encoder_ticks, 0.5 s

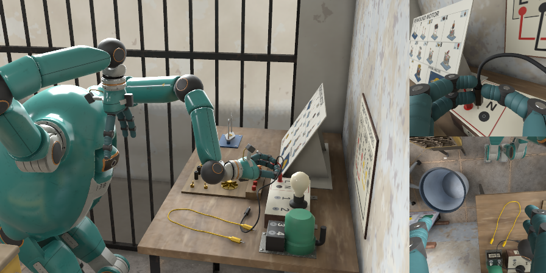R joints 28 134 40 121 -34 94 147, 297 -224 307, 0 0 -100, 0 100 0, 126, tips 0 -75 146, 12 74 147, -12 74 147. L joints 134 16 -129 76 -126 95 37, 687 102 127, 76 64 -13, 62 -77 -15, 5, tips 0 13 130, 12 -8 131, -12 -10 131. Torso joints 383. Base. Camera 777 -1304 778, -21 91 -37, 98 22 -1
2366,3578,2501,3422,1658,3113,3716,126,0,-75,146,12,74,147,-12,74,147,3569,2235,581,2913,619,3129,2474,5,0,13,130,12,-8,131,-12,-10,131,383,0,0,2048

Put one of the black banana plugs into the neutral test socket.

2366,3578,2501,3422,1658,3113,3716,126,0,-75,146,12,74,147,-12,74,147,3518,2216,557,2854,576,3127,2538,0,0,-1,121,12,3,125,-12,2,124,383,0,0,2048
